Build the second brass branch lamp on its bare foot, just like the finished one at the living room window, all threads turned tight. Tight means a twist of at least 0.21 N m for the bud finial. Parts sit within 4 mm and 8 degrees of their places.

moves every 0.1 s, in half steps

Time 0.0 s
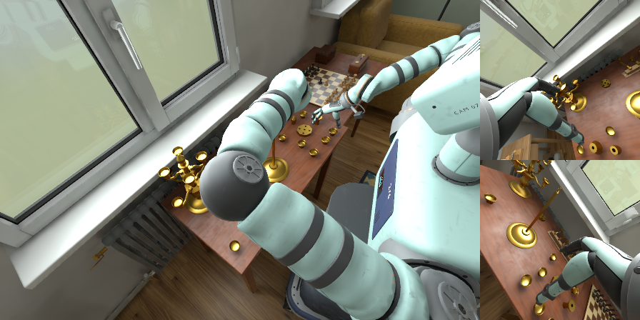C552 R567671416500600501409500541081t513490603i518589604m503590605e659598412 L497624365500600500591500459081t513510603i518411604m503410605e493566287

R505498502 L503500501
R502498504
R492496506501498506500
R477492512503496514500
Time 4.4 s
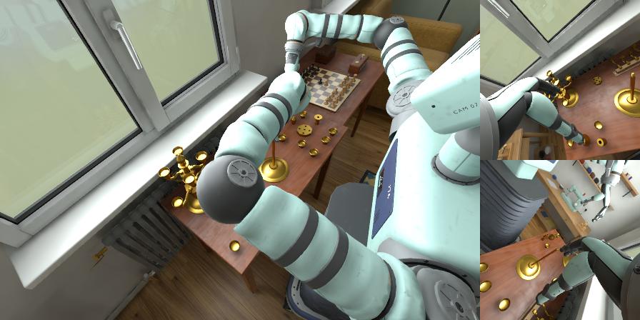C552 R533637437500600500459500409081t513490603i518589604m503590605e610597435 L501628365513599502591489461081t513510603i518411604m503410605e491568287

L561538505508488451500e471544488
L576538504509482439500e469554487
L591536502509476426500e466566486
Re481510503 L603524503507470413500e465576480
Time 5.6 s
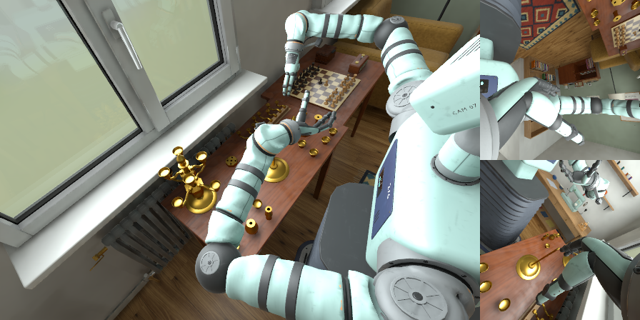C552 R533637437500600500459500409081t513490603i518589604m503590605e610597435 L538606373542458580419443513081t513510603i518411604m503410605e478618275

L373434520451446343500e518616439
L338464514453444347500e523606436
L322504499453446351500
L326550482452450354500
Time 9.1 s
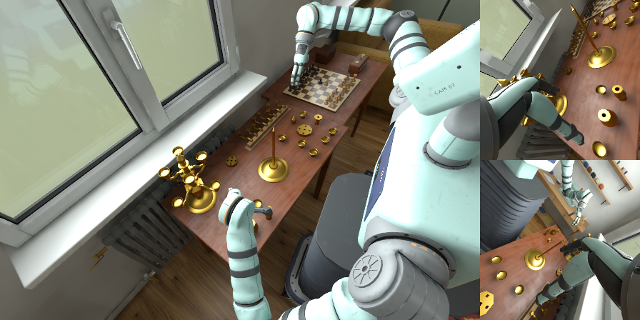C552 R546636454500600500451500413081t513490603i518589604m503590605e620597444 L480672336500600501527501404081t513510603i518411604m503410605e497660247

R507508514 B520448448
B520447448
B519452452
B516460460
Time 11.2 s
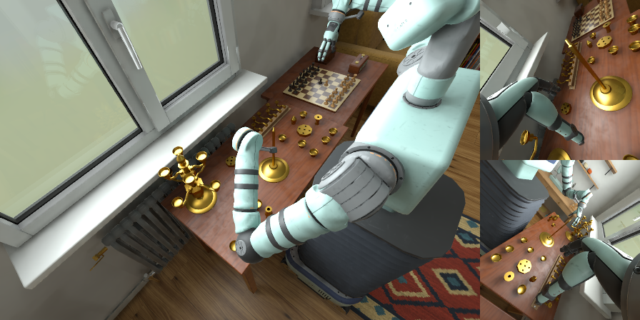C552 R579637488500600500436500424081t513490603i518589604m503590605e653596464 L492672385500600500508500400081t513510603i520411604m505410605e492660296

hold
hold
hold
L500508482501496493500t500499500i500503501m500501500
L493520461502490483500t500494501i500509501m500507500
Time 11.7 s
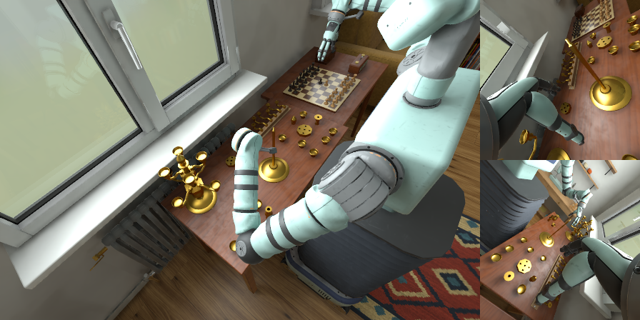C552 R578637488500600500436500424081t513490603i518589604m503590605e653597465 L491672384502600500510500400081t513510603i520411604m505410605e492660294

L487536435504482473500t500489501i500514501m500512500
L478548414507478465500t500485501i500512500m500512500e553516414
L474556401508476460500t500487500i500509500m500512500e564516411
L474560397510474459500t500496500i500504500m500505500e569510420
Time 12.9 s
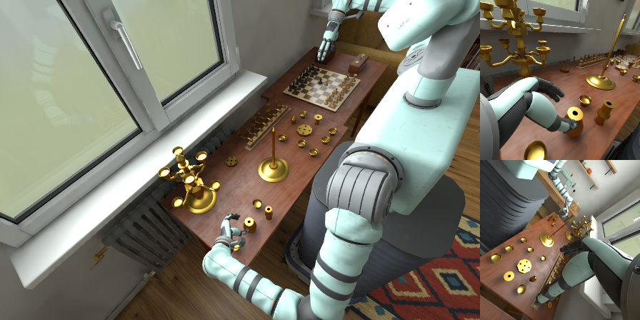C552 R578637488500600500436500424081t513490603i518589604m503590605e653597465 L477704329562566543557500418048t513491605i520430606m505430605e527664255

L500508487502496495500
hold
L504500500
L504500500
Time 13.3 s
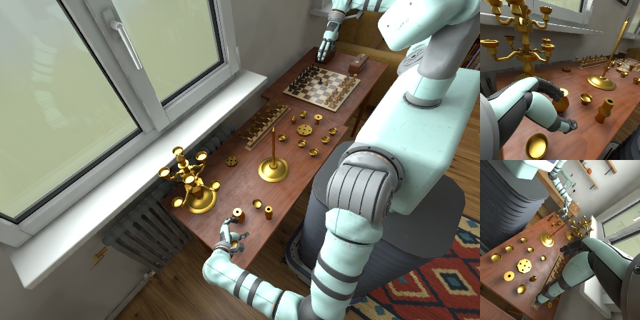C552 R578637488500600500436500424081t513490603i518589604m503590605e653597465 L477705327563564544558500419049t513491605i520429605m505430605e528664255

hold
hold
L489498513
L473496525
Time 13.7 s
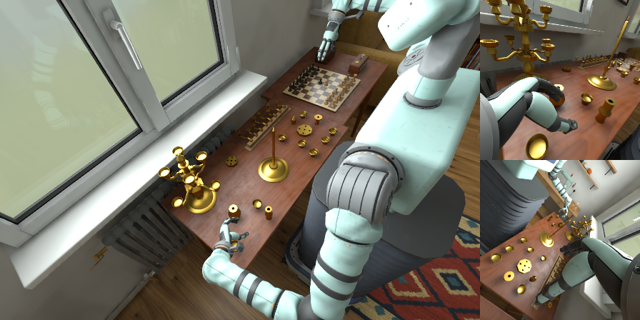C552 R579637488500600500436500424081t513490603i518589604m503590605e653597465 L476705328563564544558500419049t513491605i520429605m505430605e527664256

L458494540e442512550
L448494552501500502500
L449498553
L456502545
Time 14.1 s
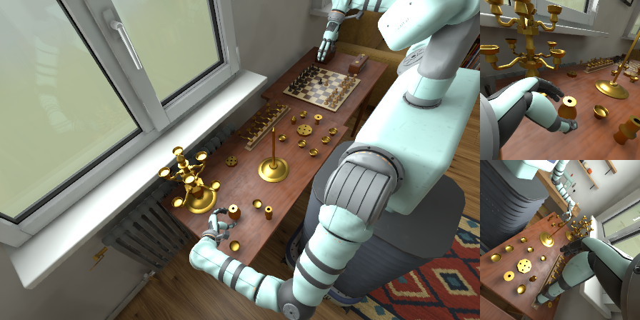C552 R578637488500600500436500424081t513490603i518589604m503590605e653597465 L465705338563564544558500418049t513491605i520429605m505430605e516666266

L470504533
L484504522
L494500510
hold
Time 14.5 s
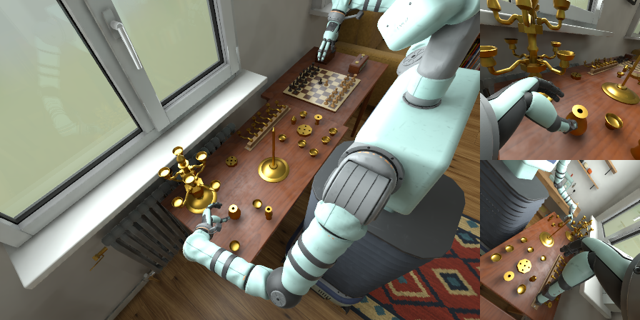C552 R578637488500600500436500424081t513490603i518589604m503590605e653597465 L459706344563564544558500418049t513491605i520429605m505430605e511666271

hold
hold
hold
L515512508t500498500i500501500m500501500
L526524516500498500500t500492500i500504500m500504500
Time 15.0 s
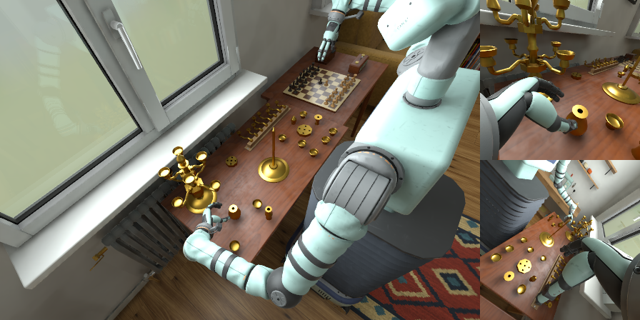C552 R578637488500600500436500424081t513490603i518589604m503590605e653597465 L460707344562564544558500418049t513491605i520429605m505430605e511667272

L531526520t500498500i500501500m500501500
L531524520t500501500
L527522518i500499500
L523518513
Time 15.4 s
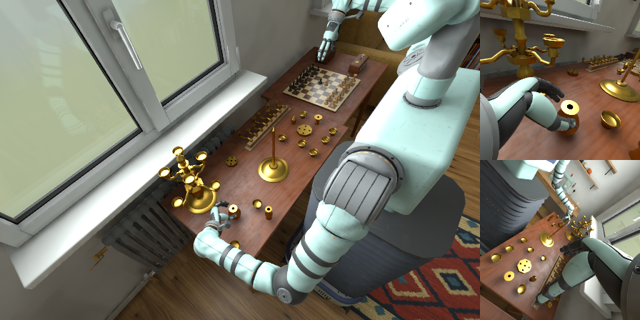C552 R579637488500600500436500424081t513490603i518589604m503590605e653597465 L466712348562564545558500419046t513489605i520431605m505431605e515670273

L515510508
hold
hold
hold
Lt500495500i500505500m500505500
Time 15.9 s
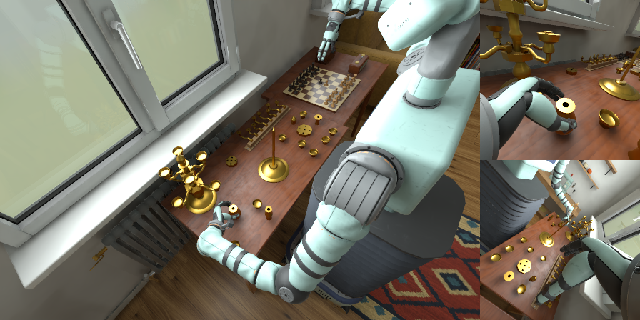C552 R578637488500600500436500424081t513490603i518589604m503590605e653597465 L467714349562564545559500419046t513490605i520431606m505431605e517671274

hold
Li500505500m500505500
Lt500496500i500505500m500505500
Lt500496500i500505500m500505500
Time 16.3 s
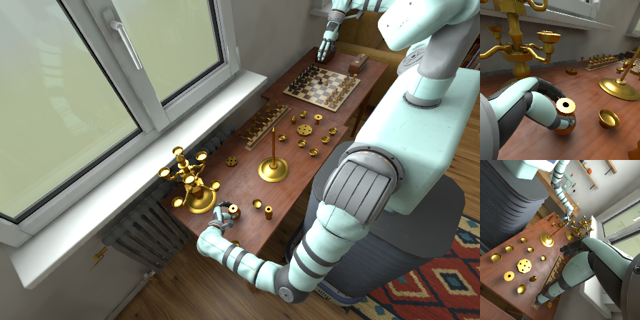C552 R578637488500600500436500424081t513490603i518589604m503590605e653597465 L467714349562564545559500419034t513484605i520438606m505438605e517671274

Lt500496500i500506500m500505500
Lt500495500i500506500m500505500
Lt500495500i500506500m500505500
Lt500495500i500501500m500505500
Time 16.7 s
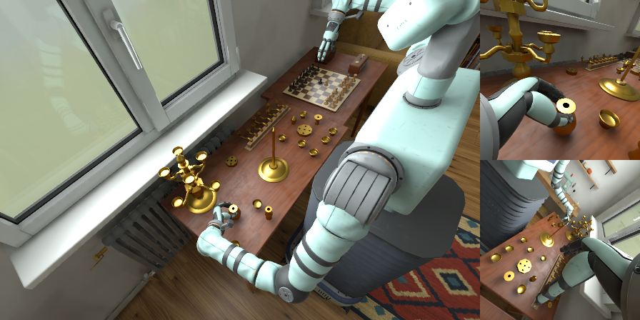C552 R578637488500600500436500424081t513490603i518589604m503590605e653597465 L467714349562564545559500419024t513479605i520443606m505443606e516671274

Lt500495500m500500499
Lt500494499i500505499m500503499
Lt501485495i499511497m500508496
Lt502477491i498516495m499513495
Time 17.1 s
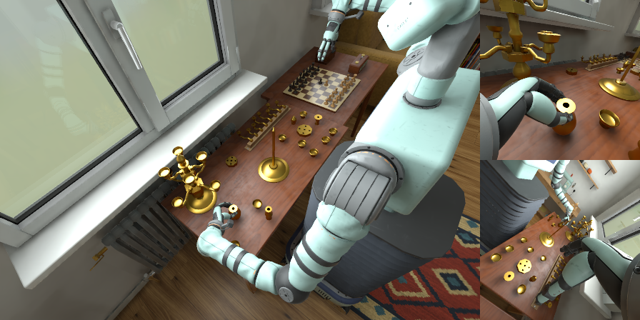C552 R578637488500600500436500424081t513490603i518589604m503590605e653597465 L467714349562564545559500419021t513477605i520444605m506443605e517671274

Lt502476490m499514494
Lm499514495
hold
L504490498t503480493i499512496m499512495
L504474500t502484495i499509497m499510496
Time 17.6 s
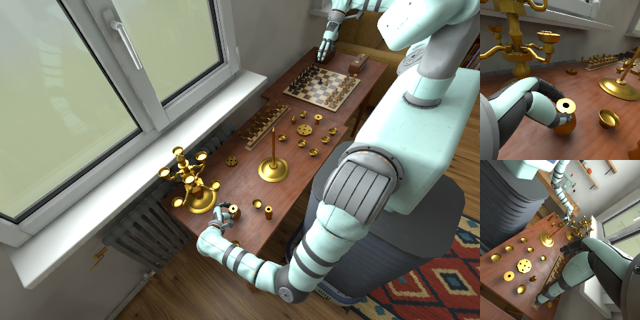C552 R578637488500600500436500424081t513490603i518589604m503590605e653597465 L467713349562564545559500419020t512477604i519445605m506443605e517671274

L503462501t503482494i499510497
L503460501t505480493i499511497m499509497
L504472500t505477492i499512496m499510497
L502482499t505476491
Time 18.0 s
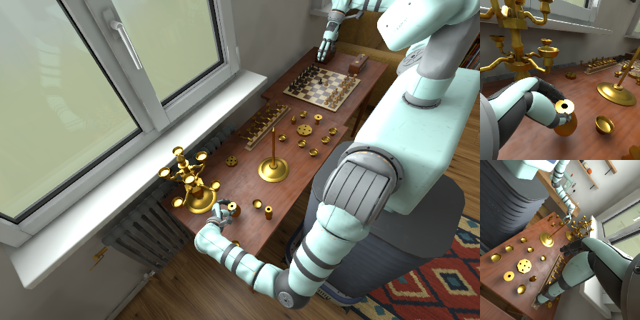C552 R578637488500600500436500424081t513490603i518589604m503590605e653597465 L467707349562565545559500419019t511477604i519445605m505445604e516669271

Li499514495
hold
hold
hold
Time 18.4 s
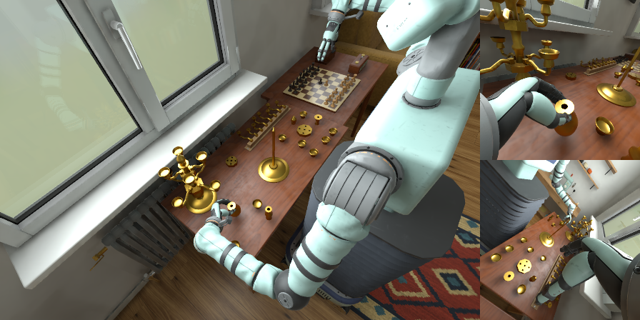C552 R578637488500600500436500424081t513490603i518589604m503590605e653597465 L467706349562564545559500419019t511477604i519444605m505445604e516669270

L522482504
L544466511499502503500
L562442524499506503500t507476491
L576422538499510503500e498494492
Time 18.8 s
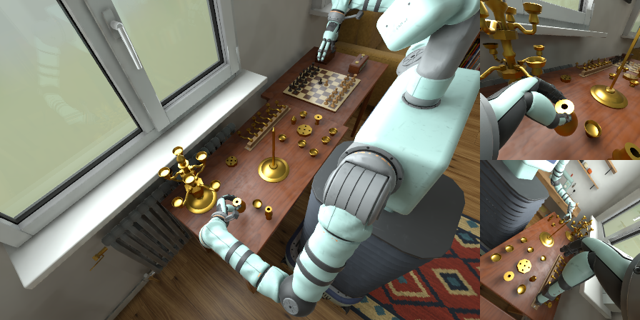C552 R578637488500600500436500424081t513490603i518589604m503590605e653597465 L475700352562566543557501418019t511477604i519444605m505445604e519668266

L576408546499510503500
L569398555500510504500
L558394560500510504500
L552394566501510502500e431486540
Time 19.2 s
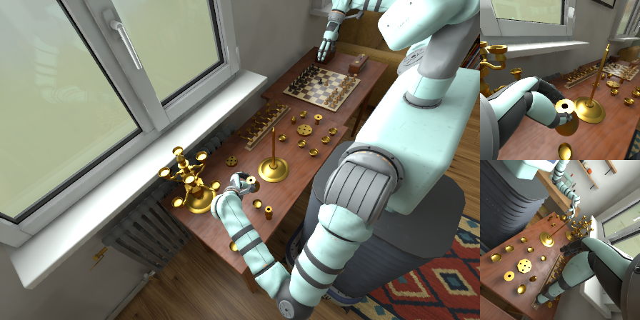C552 R579637488500600500436500424081t513490603i518589604m503590605e653597465 L489679364562568538551502414019t513477604i519444605m505446604e514664265

L546394571501510502500e422484558
L543394575500510504500e411476573
L540396578500512504500
L538400582500510504500
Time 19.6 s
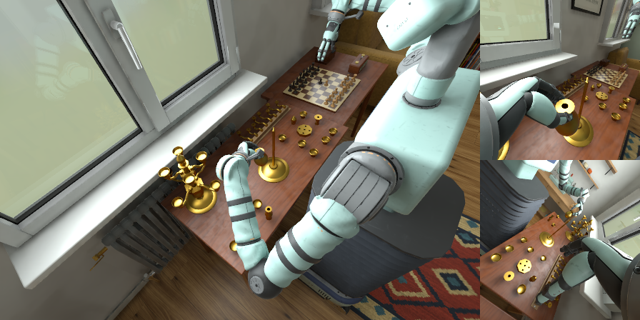C552 R578637488500600500436500424081t513490603i518589604m503590605e653597465 L499658379563570533544502410019t513477604i519444605m505446604e497659278

L539404588502510504500
L541414589502510504500e439462621
L543438584500508504500e463474616
L545462574500506504500
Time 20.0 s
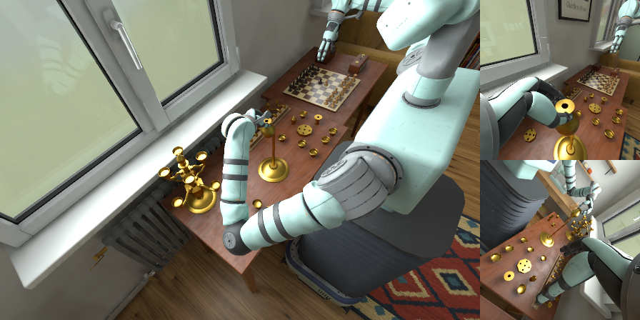C552 R578637488500600500436500424081t513490603i518589604m503590605e653596465 L507641398563572528537503407019t513477604i519444605m505446604e484651301

L538484552501506502500
L529498530
L516500514
hold
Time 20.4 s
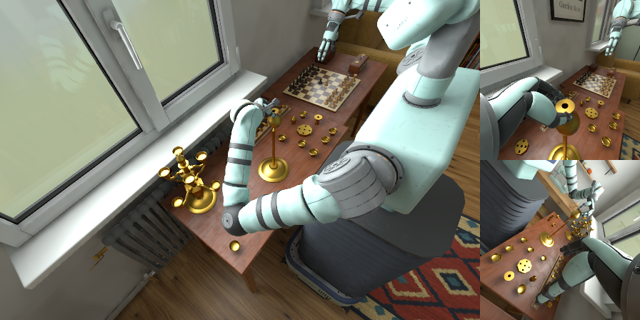C552 R578637488500600500436500424081t513490603i518589604m503590605e653596465 L513640406563573526534504406019t513477604i519444605m505446604e484650311

L503496501
hold
hold
hold
hold
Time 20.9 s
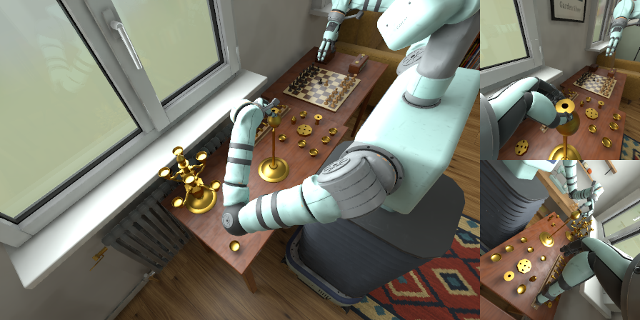C552 R578637488500600500436500424081t513490603i518589604m503590605e653596465 L513640406563573526535504406019t513477604i519444605m505446604e484650311

L505500497500500509500
L505506497499500516500t503476491m500508497
L505516497499500512500
L506524499
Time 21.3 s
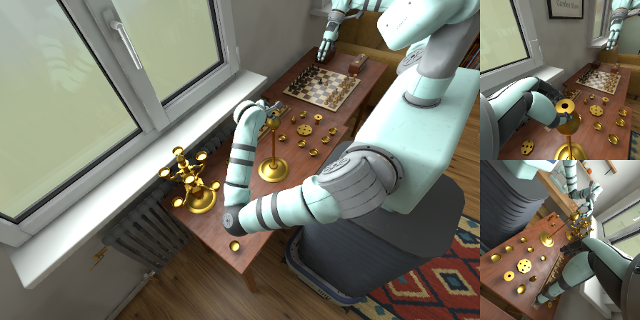C552 R578637488500600500436500424081t513490603i518589604m503590605e653596464 L513644406558577526534506406019t513477604i519444605m505446605e484651311

L504534500
L504544498
L504556498e535542489
L504568500e541546488
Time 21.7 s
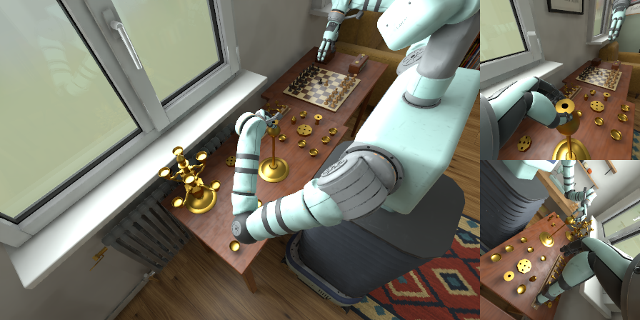C552 R578637488500600500436500424081t513490603i518589604m503590605e653596465 L513655406558577526534506406019t512477604i519444605m505446605e489658308

L504574500
L504574500
L504574500
L504574500
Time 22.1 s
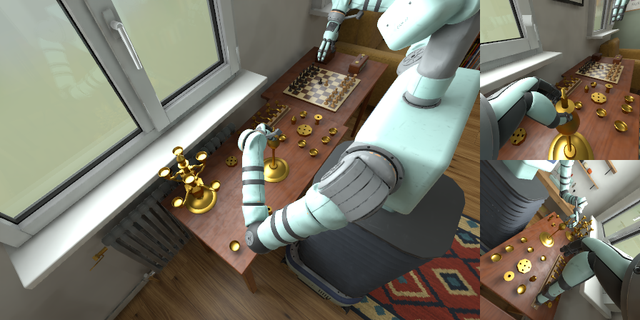C552 R578637488500600500436500424081t513490603i518589604m503590605e653596465 L513673406558577526534506406019t512477604i519444605m505446605e498666303

L504572498
L504574498e534526496
L504574500
L504572500
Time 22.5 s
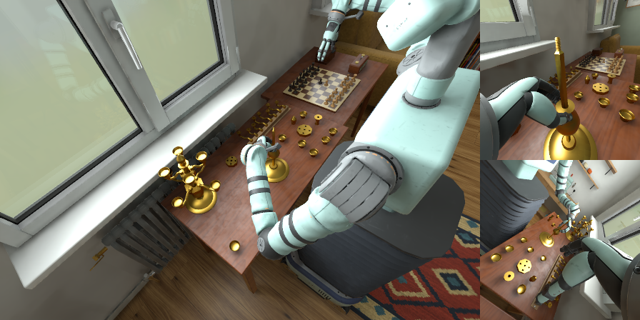C552 R578637488500600500436500424081t513490603i518589604m503590605e653597465 L513690406558577526534506406019t512477604i519444605m505446604e506672300

L504568498
L504566498
L504550500
L504530498
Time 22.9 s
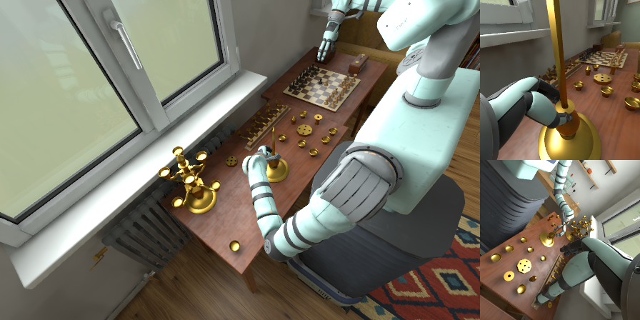C552 R578637488500600500436500424081t513490603i518589604m503590605e653597465 L513703406558577526534506406019t512477604i519444605m505446605e511675300

L504512498
L504502500
hold
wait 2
L504500500t502487497i500508498m500504499
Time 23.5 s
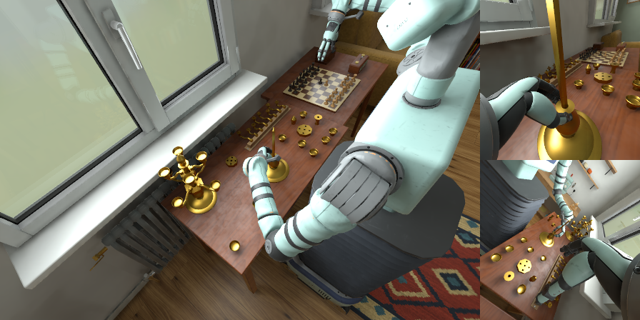C552 R578637488500600500436500424081t513490603i518589604m503590605e653597465 L513704406558577526534506406019t512477604i519444605m505446604e512675300

Lt499500500i500501500m500501500
L504500498t500501500i500499500m500499500
Lt500501500i499499500m500498500
Lt500502500i500498500m500497500
Lt500503500i500498500m500497500
Lt500508499i500492499m500491500
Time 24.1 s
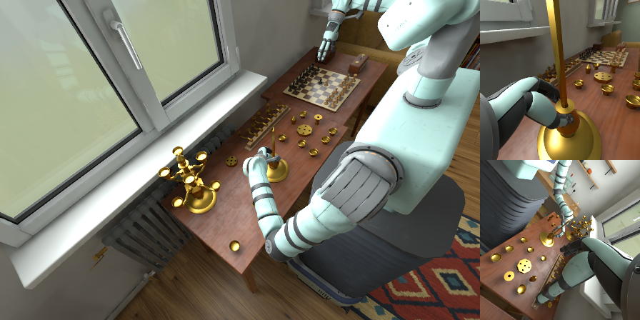C552 R578637488500600500436500424081t513490603i518589604m503590605e653597465 L513704406558577526534506406027t512481604i519440606m506442605e512675300

Lt500511500i500489499m500488500
Li501492499
Li501496500
Lm500498500
hold
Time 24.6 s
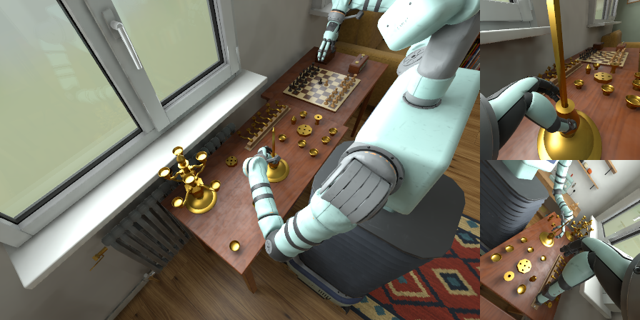C552 R578637488500600500436500424081t513490603i518589604m503590605e653597465 L513704406558577526534506406047t512491604i520430605m506431605e512675300

L496488497
L484468490501500502500
L475460486
L477462487
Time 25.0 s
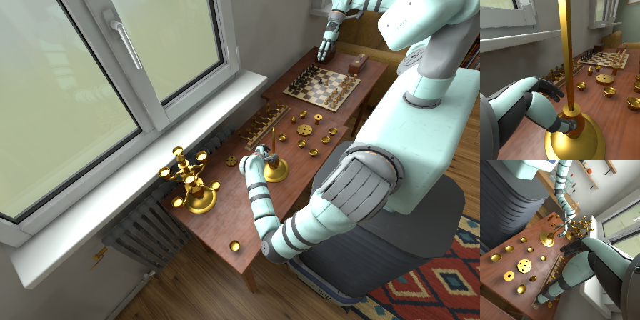C552 R578637488500600500436500424081t513490603i518589604m503590605e653597465 L509699404557578527534507406048t512491604i520430605m506431605e508673298

L484472490
hold
hold
hold
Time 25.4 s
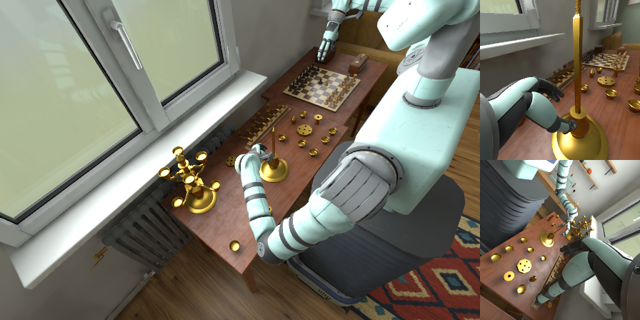C552 R578637488500600500436500424081t513490603i518589604m503590605e653597465 L507696403557578527534507406048t512491604i520430605m506431605e506672297

L504498500
hold
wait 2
L494496483497508504500
L481490463496516509500e469478491
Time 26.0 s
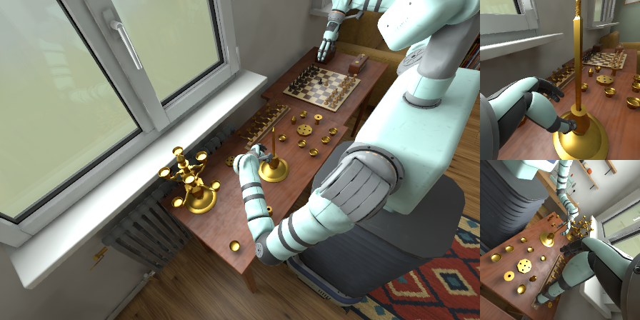C552 R579637488500600500436500424081t513490603i518589604m503590605e653597465 L505695400557579524530507405048t512491604i520430605m506431605e505671296

L467482440495526516500e457466477
L457476421493532522500e450452468
L451470408492536524500e448444459
L451466404495540525500e453440457
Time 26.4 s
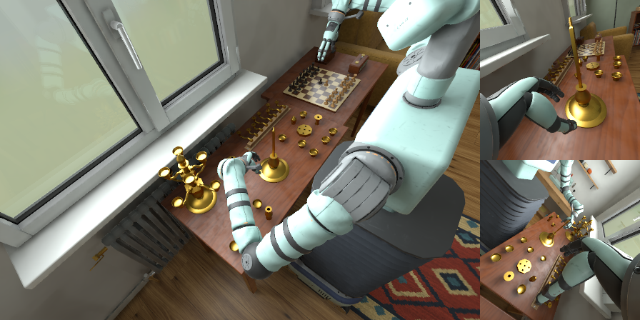C552 R578637488500600500436500424081t513490603i518589604m503590605e653597465 L495690382546588508506506400048t512491604i520430605m506431605e496661286

L452464403497540524500e460442458
L454460402497538524500e469442457
L455458399499540525500e477444456
L457456399502542526500
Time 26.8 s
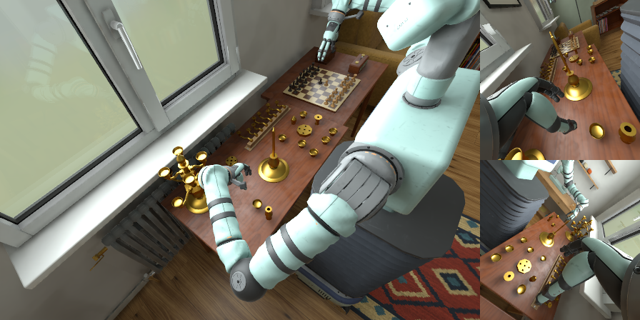C552 R578637488500600500436500424081t513490603i518589604m503590605e653597465 L483681361529596497475504403048t512491604i520430605m506431605e490648273

L462458400503544528500
L466460403506546529500
L472466415508544525500
L479472430509538522500
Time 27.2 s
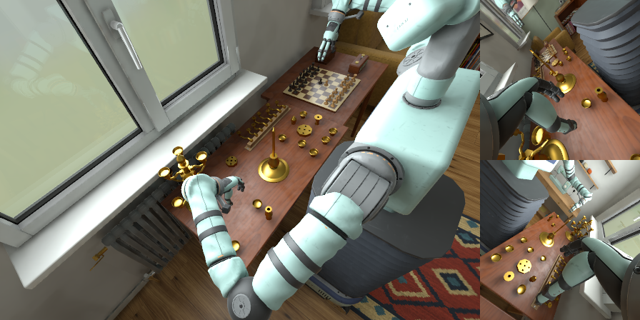C552 R578637488500600500436500424081t513490603i518589604m503590605e653597465 L475673341507600497445502416048t512491604i520430605m506431605e491637260

L484482447506528517500
L492490466504520512500e500500500
L498494483503512505500
hold
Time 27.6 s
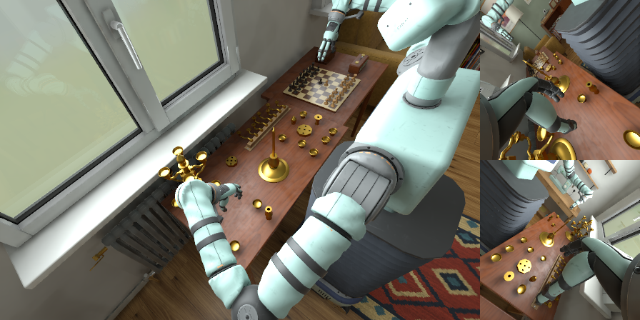C552 R578637488500600500436500424081t513490603i518589604m503590605e653597465 L473671335500600500435500424048t512491604i520430605m506431605e494634256

hold
L504500498
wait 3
L504500498
hold
hold
L505500497
R506510499e477522512 L505508497e487500509
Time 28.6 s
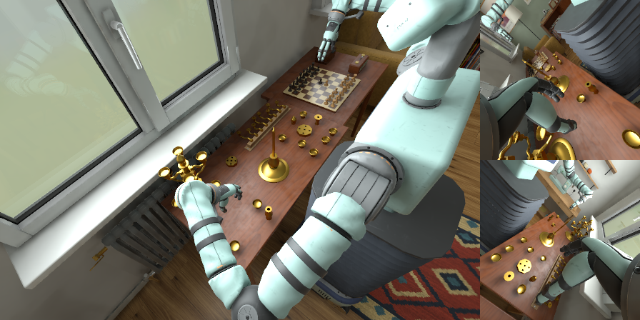C552 R578637488500600500436500424081t513490603i518589604m503590605e653597465 L473672335500600500435500424048t512491604i520430605m506431605e494634256

R504526500e478536514 L504522500e481498507
R504542500e478548514 L503538501e480510508
R504550500499500498500e478554514 L502548499e480522510
R504556500e479558515 L504554498e483532511
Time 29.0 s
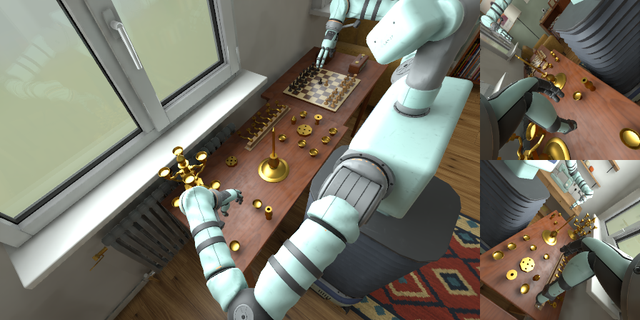C552 R578647488501600499436500423081t513490603i518589604m503590605e652603465 L472681335500600500435500424048t512491604i520430605m506431605e492635255

R504548500e482554514 L504546498500500500500e483532511
R505542497e482550514 L505540497e483532511
R507542496e482552514 L505540497e483536511
R506542499e484552513 L504540498e483536511
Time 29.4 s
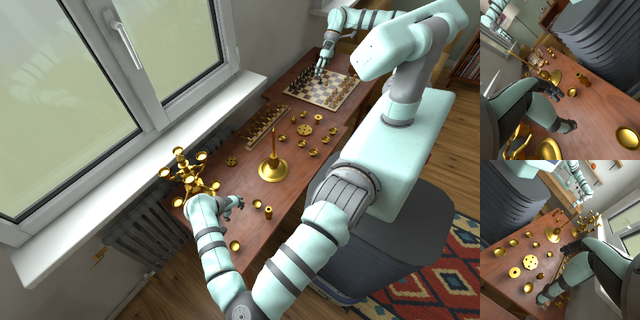C552 R578657488501600500436501424081t513490603i518589604m503590605e652611466 L473691335500600500435500424048t512491604i520430605m506431605e490640254

R506544499e484552513 L504540498e483536511
R508542498e484550513 L504538498e485536510
R510532497e486546512 L505530497e485530510
R509518495501500502500e487536509 L505516497e487518509
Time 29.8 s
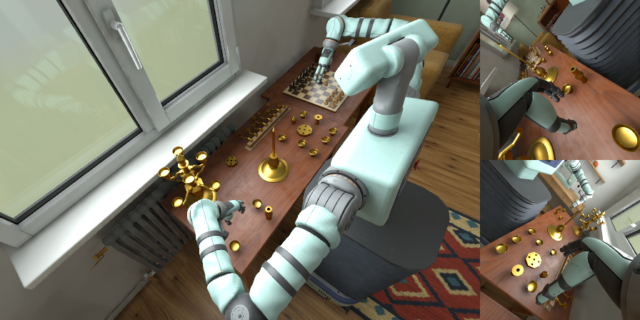C552 R578664488501600500436501424081t513490603i518589604m503590605e652618465 L472699335500600500435500424048t512491604i520430605m506431605e489645254

R509504495 L505502497
hold
hold
hold
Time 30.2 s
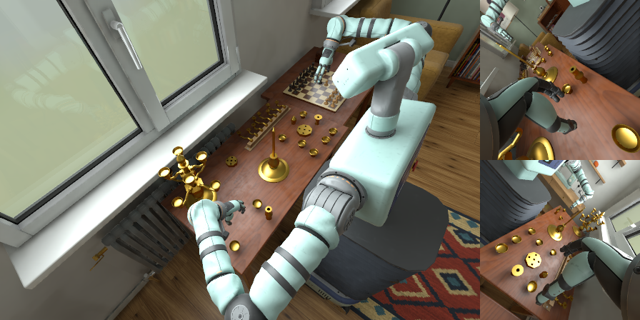C552 R579664488501600500436501424081t513490603i518589604m503590605e653617465 L473699335500600500435500424048t512491604i520430605m506431605e489645254

hold
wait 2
Ri501500500m501500500
Ri502500500
Rm502500500
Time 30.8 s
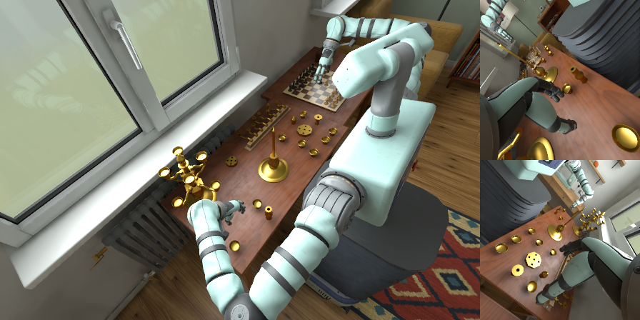C552 R579664488501600500436501424081t513490603i519589604m505590605e653617465 L473699335500600500435500424048t512491604i520430605m506431605e489645254

hold
hold
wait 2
R497522490496496497500
R485546479492492493500
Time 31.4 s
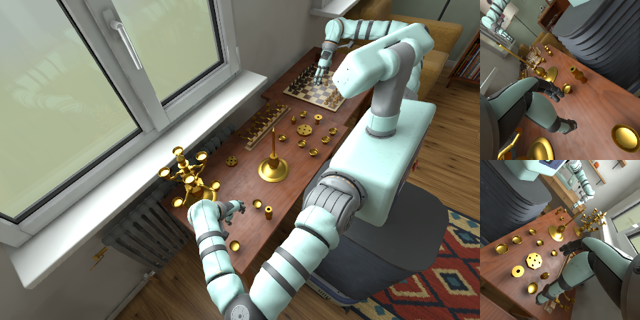C552 R577667487502600498437500422081t513490603i520589604m506590605e652619466 L473699335500600500435500424048t512491604i520430605m506431605e489645254

R470574468488490486500
R459596460485486480500
R454608454485484479500
R453612452484482477500
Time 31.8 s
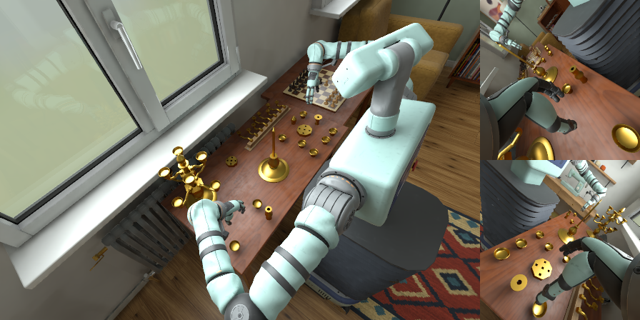C552 R568688478518598488446500416081t513490603i520589604m506590605e641636473 L472699335500600500435500424048t512491604i520430605m506431605e489645254

R453612452485482476500
R454608454488484477500
R458596458490486480500
R466578466492488484500
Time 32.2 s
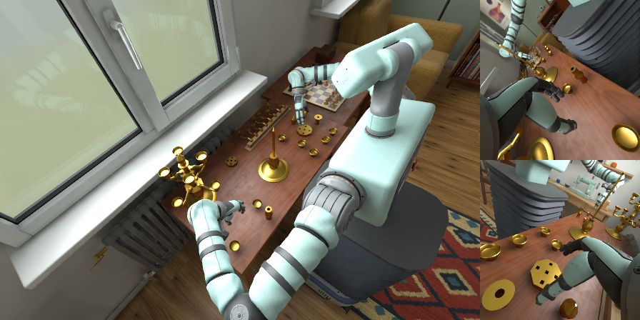C552 R558710468537591481457499410081t513490603i520589604m506590605e621653476 L472699335500600500435500424048t512491604i520430605m506431605e489645254

R478556475494490488500
R487536484496494493500
R495518491
R502506495
